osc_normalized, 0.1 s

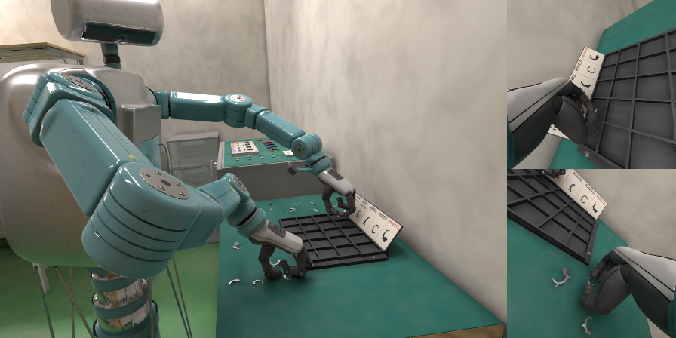R 431 -217 -5, 0 0 -100, 97 -24 0, 7, tips 17 31 106, 18 63 107, 6 43 74. L 628 -4 25, 0 0 -100, -72 69 0, 0, tips 18 -38 107, 20 -52 108, 6 -44 69. Base. Camera 338 -770 372, 7 97 -23, 99 -9 -8

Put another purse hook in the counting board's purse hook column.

[0.000, 0.000, 0.000, 0.000, 0.000, 0.000, 0.85, 0.000, 0.000, 0.000, 0.000, 0.000, 0.000, 0.000, 0.000, 0.000, 0.006, -0.009, -0.003, 0.000, 0.000, 0.000, 1.00, 0.000, 0.000, 0.000, 0.000, 0.000, 0.000, 0.000, 0.000, 0.000, 0.000, 0.000, 0.000]
